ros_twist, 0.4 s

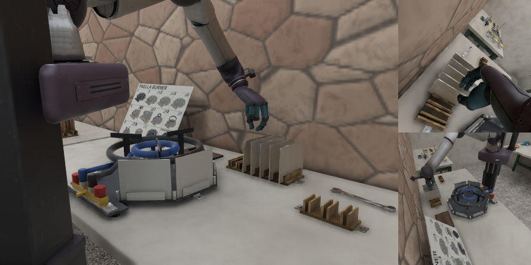R 588 -342 975, 0 0 -100, -58 -81 0, 15, tips 15 31 125, 24 62 125, 6 62 125, -10 40 66, -21 40 59. Base. Camera -470 -367 1189, 96 20 -22, 20 -98 -2

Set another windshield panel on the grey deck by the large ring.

twist: {linear: {x: -0.009, y: -0.015, z: -0.054}, angular: {x: 0.00, y: 0.00, z: 0.00}}
gripper: {position: 0.016}
thumb: {thumb_x: 0.000, thumb_y: 0.000, thumb_z: 0.000}
index: {index_x: 0.000, index_y: 0.000, index_z: 0.000}
middle: {middle_x: 0.000, middle_y: 0.000, middle_z: 0.000}
ring: {ring_x: 0.000, ring_y: 0.000, ring_z: 0.000}
little: {little_x: 0.000, little_y: 0.000, little_z: 0.000}
cmd_vel: {linear: {x: 0.000, y: 0.000}, angular: {z: 0.000}}
